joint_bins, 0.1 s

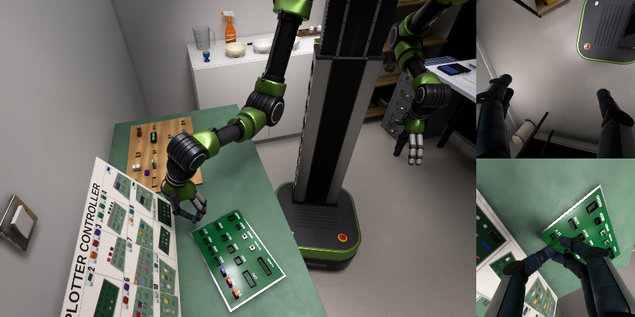R joints 30 19 87 -17 -86 -126, 539 -482 930, 9 25 -96, -12 96 24, 0, tips 0 -7 144, 12 12 148, -12 -1 142. L joints 0 -52 138 0 -105 0, 164 221 893, 37 0 -93, -93 0 -37, 126, tips 0 75 145, 12 -74 147, -12 -74 147. Torso joints 705. Base. Camera 970 -267 1594, -71 -12 -69, -13 99 -4

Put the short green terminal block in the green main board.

127 128 124 128 132 129 0 128 128 128 128 128 128 128 128 128 128 128 128 128 128 128 255 128 128 128 128 128 128 128 128 128 128 128 128 128
